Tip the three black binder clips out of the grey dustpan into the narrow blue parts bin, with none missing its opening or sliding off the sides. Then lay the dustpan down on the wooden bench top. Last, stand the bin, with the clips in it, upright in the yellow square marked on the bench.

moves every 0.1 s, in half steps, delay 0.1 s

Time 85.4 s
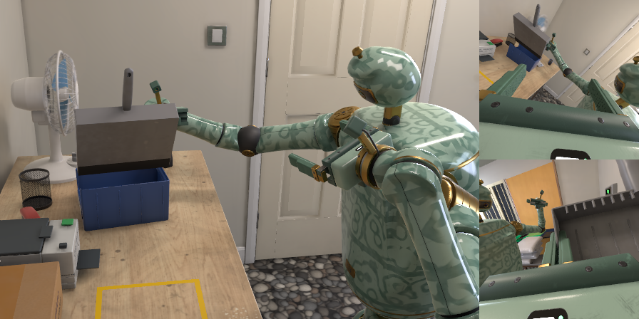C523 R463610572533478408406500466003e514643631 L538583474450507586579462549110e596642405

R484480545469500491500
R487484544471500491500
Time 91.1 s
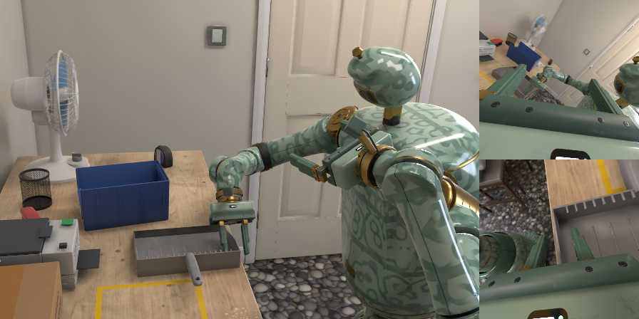C523 R507682532516571431403499476042e524657636 L538583474450506586579462549110e595642405

R499476502
R501454504
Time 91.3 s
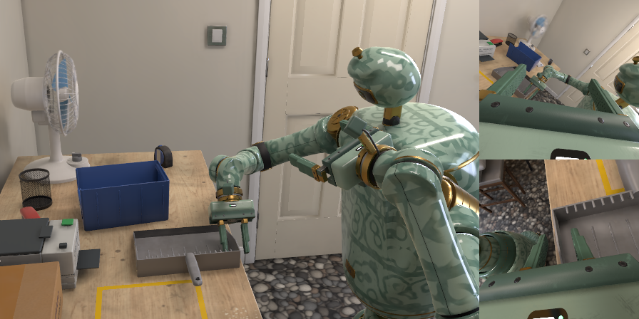C523 R507680532516571431403499476042e524656636 L538583474450506586579462549110e595642405

R500432508
R497418511498502499500
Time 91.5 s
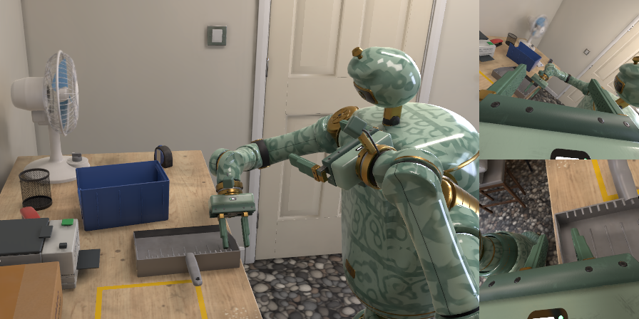C523 R507675533516571431403499476042e522655637 L538583474450506586579462549110e595642405

R493412515498504499500
R484418520500512500500
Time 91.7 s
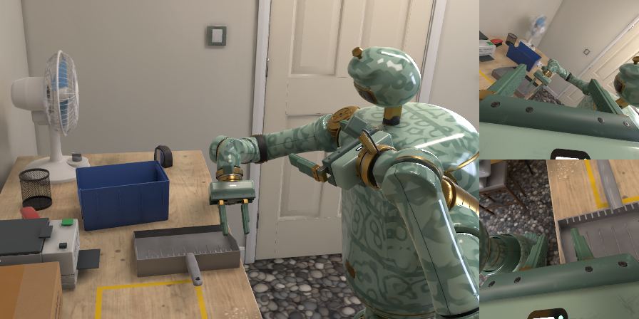C523 R506664535515571431403499478042e520649638 L538583474450506586579462549110e595642405

R464432529500524500500
R452454534498532499500
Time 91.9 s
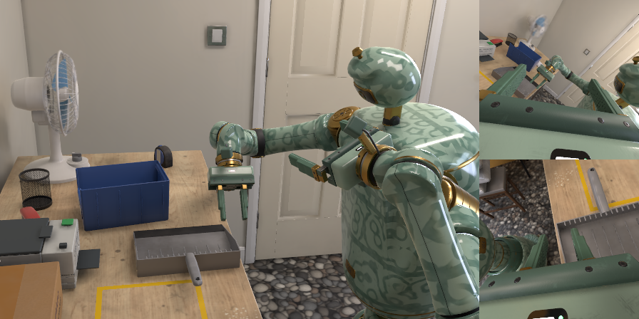C523 R503658537511571430401499483042e519646638 L538583474450506586579462549110e595642405

R449474537498536499500
R450486535500538500500
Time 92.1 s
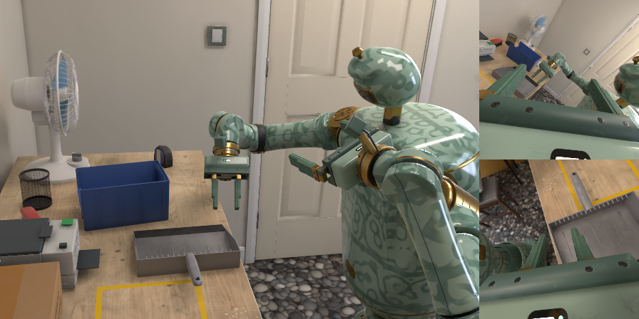C523 R498654541502570429400499496042e520644641 L538583474450506586579462549110e595642405

R448492534500538500500
R448494534500538500500
